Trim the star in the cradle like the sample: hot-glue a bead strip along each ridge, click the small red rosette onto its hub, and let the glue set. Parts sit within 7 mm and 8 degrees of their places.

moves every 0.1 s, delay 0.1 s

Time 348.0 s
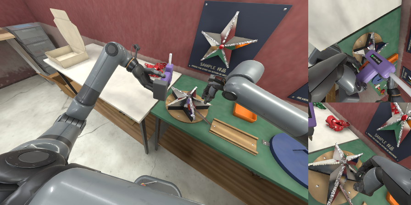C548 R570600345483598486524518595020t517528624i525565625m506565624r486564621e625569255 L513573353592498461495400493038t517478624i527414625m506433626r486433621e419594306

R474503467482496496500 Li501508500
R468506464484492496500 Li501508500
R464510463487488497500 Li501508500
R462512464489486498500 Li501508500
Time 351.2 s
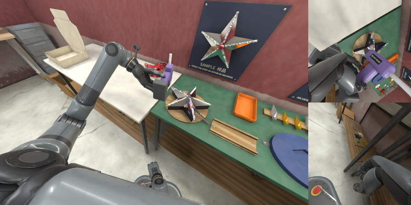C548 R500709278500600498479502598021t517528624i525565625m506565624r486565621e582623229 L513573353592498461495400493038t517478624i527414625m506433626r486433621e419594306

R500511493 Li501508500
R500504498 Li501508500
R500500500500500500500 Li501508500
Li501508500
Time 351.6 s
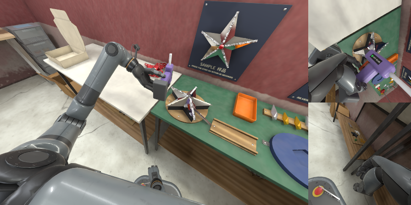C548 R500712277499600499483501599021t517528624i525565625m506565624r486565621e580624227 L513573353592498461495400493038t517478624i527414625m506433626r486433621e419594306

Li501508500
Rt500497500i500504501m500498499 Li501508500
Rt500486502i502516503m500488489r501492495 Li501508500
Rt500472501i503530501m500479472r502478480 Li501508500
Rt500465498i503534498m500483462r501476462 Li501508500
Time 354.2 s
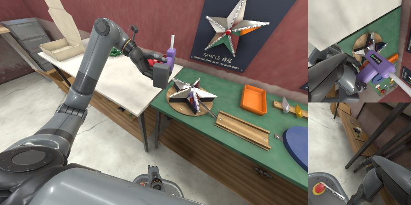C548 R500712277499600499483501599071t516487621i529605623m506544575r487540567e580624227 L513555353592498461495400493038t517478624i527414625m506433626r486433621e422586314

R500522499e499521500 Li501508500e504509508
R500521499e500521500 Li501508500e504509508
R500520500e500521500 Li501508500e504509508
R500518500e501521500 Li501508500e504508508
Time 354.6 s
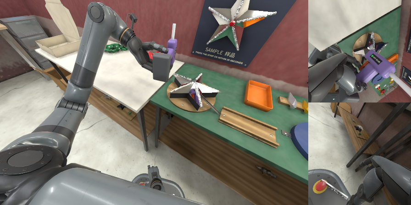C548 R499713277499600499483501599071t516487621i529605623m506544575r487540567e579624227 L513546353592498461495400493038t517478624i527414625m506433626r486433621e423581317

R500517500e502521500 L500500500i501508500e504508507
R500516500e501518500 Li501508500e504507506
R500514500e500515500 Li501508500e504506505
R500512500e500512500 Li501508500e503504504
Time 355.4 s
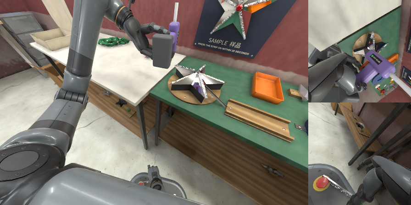C548 R499712277499600499483501599071t516487621i529605623m506544575r487540567e580624227 L513532353592498461495400493038t517478624i527414625m506433626r486433621e426573321

Li501508500
Li501508500
Li501508500
Li501508500
Li501508500
Li501508500
Li501508500
L500499500i501508500
Li501508500
Li501508500
Li501508500
Li501508500
Li501508500
Li501508500
Li501508500
Li501508500
Li501508500
Li501508500
Li501508500
Li501508500
Li501508500
Li501508500
Li501508500
Li501508500
Li501508500
Li501508500
Li501508500
Li501508500
Li501508500
Li501508500
Li501508500
Li501508500
Li501508500
Li501508500
Li501508500
Li501508500
Li501508500
Li501508500
Li501508500
Li501508500
Li501508500
Li501508500
Li501508500
Li501508500
Li501508500
Li501508500
Li501508500
Li501508500
Li501508500
Li501508500
Li501508500
R500501499t500513502i499489502 Li501508500
R500502498t500517500i498484500 Li501508500
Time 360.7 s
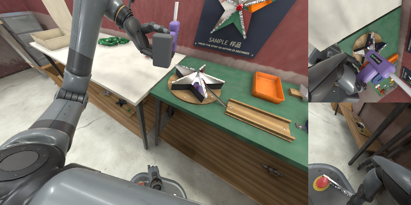C548 R499712277499600499483501599071t516487621i529605623m506544575r487540567e580624227 L513532353592498461495400493038t517478624i527414625m506433626r486433621e426573321

R499503498t501518496i499484498 Li501508500
R499503498t501514489i499488491 Li501508500
R499504498t500513486i499488485 Li501508500
R499504497t500511489i499489487 Li501508500
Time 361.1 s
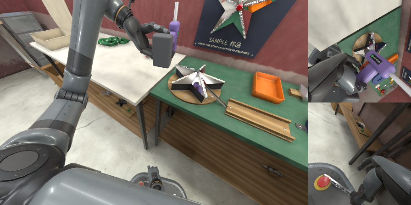C548 R499713276499600499483501599041t517507619i527586621m506544575r487540567e579624227 L513532353592498461495400493038t517478624i527414625m506433626r486433621e426573321

R499505497500501500500t500511494i499489493 Li501508500
R499505497t500510498i499490498 Li501508500
R499506497t500505500i500495500 Li501508500
R498506497t500503500i500495500 Li501508500
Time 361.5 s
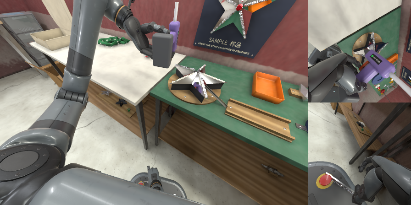C548 R499715275499600499484501599021t517521608i526572609m506544575r487540567e578624226 L513532353592498461495400493038t517478624i527414625m506433626r486433621e426573321

R498507496i500496500 Li501508500
R498507496501500500500 Li501508500
R498507496t500502500 Li501508500
R498507496 Li501508500
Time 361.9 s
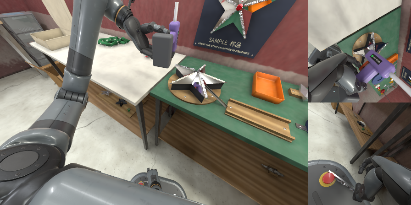C548 R498718273500600499484501599015t517524608i526566609m506544575r487540567e576625226 L513532353592498461495400493038t517478624i527414625m506433626r486433621e426573321

R499508497t500502499i500497499m500500499r500500499 Li501508500
R499507497i500499500m500500499 Li501508500
R499506497t500501499i500498499 Li501508500
R499506498t500501500i500501500m500500501 Li501508500
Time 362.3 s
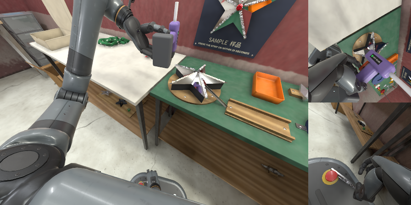C548 R497722272500600500484500599012t517526607i526564609m506544574r487540567e573625225 L513532353592498461495400493038t517478624i527414625m506433626r486433621e426573321

R499506498m500500501 Li501508500
R499506498 Li501508500
R500505498 Li501508500
R500504499 Li501508500
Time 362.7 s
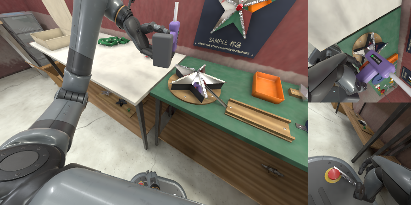C548 R497724271499600500484500599011t518527607i526565608m506544575r487540566e572626226 L513532353592498461495400493038t517478624i527414625m506433626r486433621e426573321

R500503500 Li501508500
R499503500 Li501508500
R500503500 Li501508500
R500503500500500499500 Li501508500
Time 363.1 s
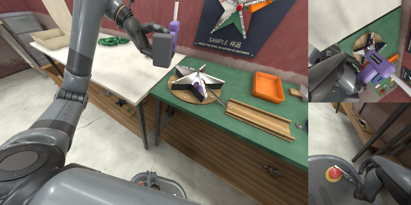C548 R497726271500600500484500599011t518527607i526565608m506544575r487540566e571626226 L513532353592498461495400493038t517478624i527414625m506433626r486433621e426573321

Li501508500
Li501508500
Li501508500
Li501508500
Li501508500
R500501499 Li501508500
R500503499 Li501508500
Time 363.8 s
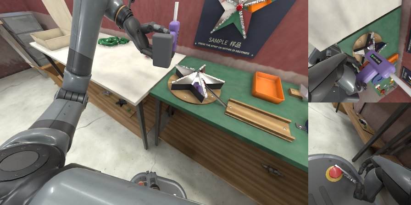C548 R497727271500600500484500599011t518527607i526565608m506544575r487540566e570626226 L513532353592498461495400493038t517478624i527414625m506433626r486433621e426573321

R500505500 Li501508500
R500506500 Li501508500
R499505500501500501500 Li501508500
R500505500 Li501508500
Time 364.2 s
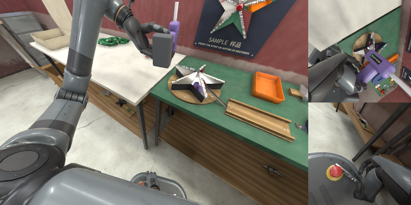C548 R497729271500600500484500599011t518527607i526565608m506544575r487540566e569626226 L513532353592498461495400493038t517478624i527414625m506433626r486433621e426573321

R500506500 Li501508500
R500506500 Li501508500
R500505500 Li501508500
R500504500 Li501508500
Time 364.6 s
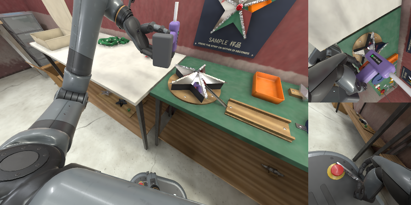C548 R497731271500600500484500599011t518527607i526565608m506544575r487540566e567626227 L513532353592498461495400493038t517478624i527414625m506433626r486433621e426573321

R500503500 Li501508500
Li501508500
Li501508500
Li501508500
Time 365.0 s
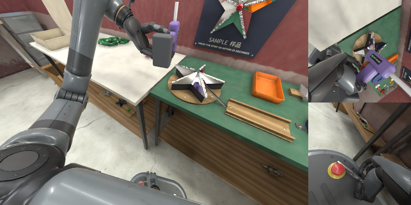C548 R497732271500600500484499599011t518527607i526565608m506544575r487540566e566626227 L513532353592498461495400493038t517478624i527414625m506433626r486433621e426573321

Li501508500
Rt500502500i500498500 Li501508500
Rt500505500i500496500 Li501508500
Ri500496500 Li501508500
Ri500496500 Li501508500
Ri500496500 Li501508500
Rt500501500i500496500 Lt501485497i501508500
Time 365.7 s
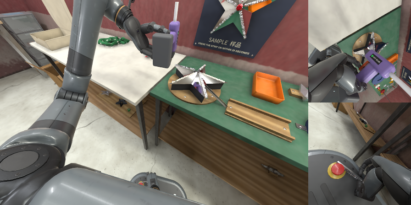C548 R497732271500600500484500599004t518532607i525560609m506544575r487540566e566626227 L513532353592498461495400493038t517478624i527414625m506433626r486433621e426573321

Rt500501500i500496500 Li501508500
Rt500503500i500496500 Li501508500
Rt500504500i500496500 Li501508500
Ri500495500 Li501508500
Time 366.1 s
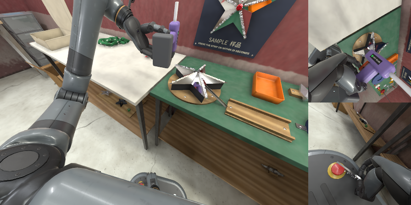C548 R497732271500600500484499599000t518534608i525556609m506544575r487540566e566626227 L513532353592498461495400493038t517478624i527414625m506433626r486433621e426573321

Rt500501499i500499499 Li501508500
Rt500503498i500497498m500500498r500501498 Li501508500
Rm500500497r500500497 Li501508500
Rt501505498i500496499 Li501508500
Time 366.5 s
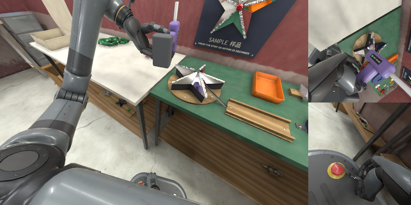C548 R497732271500600500484500599000t517534608i525554608m506544574r487540565e566626227 L513532353592498461495400493038t517478624i527414625m506433626r486433621e426573321

Rt501505498m500500497r500500497 Li501508500
Rm500500497r500500497 Li501508500
Rt501505498m500500497 Li501508500
Rm500500497r500500497 Li501508500
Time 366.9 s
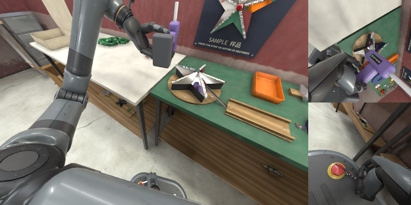C548 R497732271500600500484499599000t518535607i524553608m506544570r487540562e566626227 L513532353592498461495400493038t517478624i527414625m506433626r486433621e426573321

Rm500500497 Li501508500
Rm500500497r500501497 Li501508500
Li501508500
R501501500m500500497r500501498 Li501508500
R506501501 Li501508500
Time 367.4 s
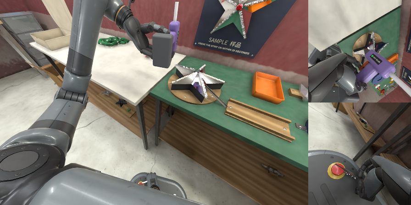C548 R497732271499600500484499599000t518535608i524553608m506544567r487541558e566626227 L513532353592498461495400493038t517478624i527414625m506433626r486433621e426573321

R513501502e511499504 Li501508500
R517501503t501506497i500497499m500501498r500501499 Li501508500
R517501504 Li501508500
R517501504499500499500 Li501508500
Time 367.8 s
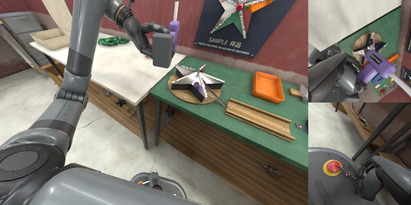C548 R501732272499600500484499599000t517535607i524553608m506544564r487542557e570626228 L513532353592498461495400493038t517478624i527414625m506433626r486433621e426573321

R517501503 Li501508500
R516501503500496500500 Li501508500
R515501503500492500500 Li501508500
R511501503500488500500 Li501508500
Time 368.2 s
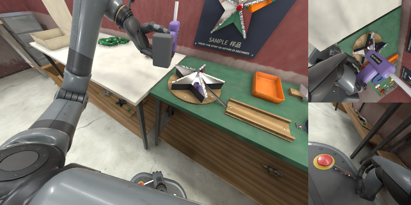C548 R508732273500600500482500598000t517535607i524553608m506545563r486542557e575625229 L513532353592498461495400493038t517478624i527414625m506433626r486433621e426573321

R506501502500486500500 Li501508500
R504501502500485500500 Li501508500
R502501502500485499500 Li501508500
R502501502500485499500e509495516 L500499500500501500500i501508500
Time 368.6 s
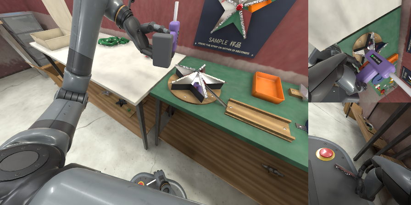C548 R510732274500600500464500593000t518535607i524553608m506545563r486542557e581623232 L513532353592498461495400493038t517478624i527414625m506433626r486433621e426573321

R502501502500485500500 Li501508500
R502501502500484500500 Li501508500
R503501502500484500500 Li501508500
R503501502500485500500 Li501508500
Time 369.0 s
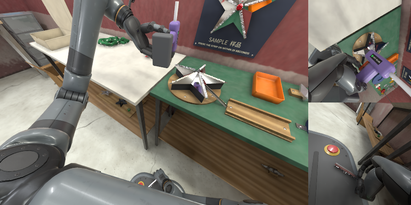C548 R511732275501600500442500582000t518535607i524553608m506545563r486542557e585620240 L513532353592498460495400493038t517478624i527414625m506433626r486433621e426573322

R502501502500485500500 Li501508500
R502501502500485500500 Li501508500
R502501502500484500500e503495515 Li501508500
R502501502500484500500 Li501508500
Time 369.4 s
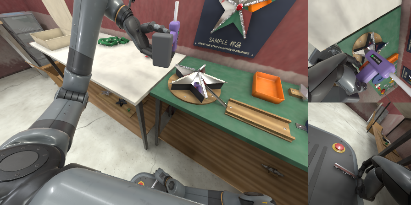C548 R512732275500600500428500569000t518535607i524553608m506545563r486542557e587619243 L513532353592498460495400493038t517478624i527414625m506433626r486433621e426573322

R501500502500485501500 Li501508500
R501500502500485501500e499493523 Li501508500
R501501501499485500500 Li501508500
R501501502499485499500 L500500500i501508500
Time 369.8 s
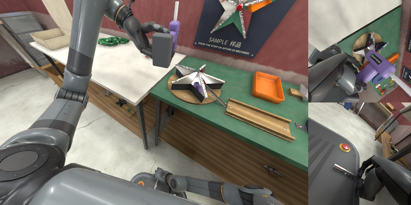C548 R512732276499600501415499552000t518535607i524553608m506545563r486542557e588617250 L513532353592498460495400493038t517478624i527414625m506433626r486433621e426573322

R502500502499485499500 Li501508500
R503500501500484500500 Li501508500
R503501501500485500500 Li501508500
R503501501499491499500e476487525 Li501508500
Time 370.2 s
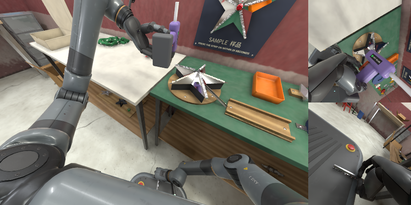C548 R513732276499600500404499530000t518535607i524553608m506545563r486542557e577607275 L513532353592498460495400493038t517478624i527414625m506433626r486433621e426573321

R502501501499496499500 Li501508500
Li501508500
Li501508500
R500501501500501500500 Li501508500
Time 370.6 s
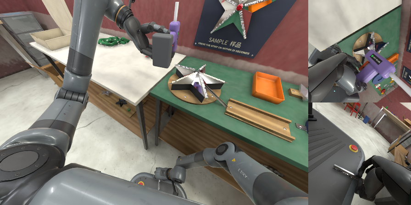C548 R514732277500600499403500524000t518535607i524553608m506545563r486542557e574605278 L513532353592498460495400493038t517478624i527414625m506433626r486433621e426573321

R501501501500505500500 Li501508500
R501501502501509500500 Li501508500
R501501502501511500500 Li501508500
R502501502500512500500 Li501508500
